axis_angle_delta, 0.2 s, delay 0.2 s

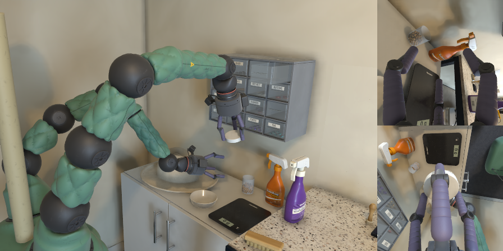R 592 -256 389, 31 0 -95, -83 -50 -27, 61. L 731 -81 164, 92 -32 -24, 23 -8 97, 82. Camera -207 -887 722, 65 70 -29, 74 -68 2

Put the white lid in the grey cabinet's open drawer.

right position: 0.0 0.0 0.0; gripper: 5.1
left position: -0.5 -0.1 0.2
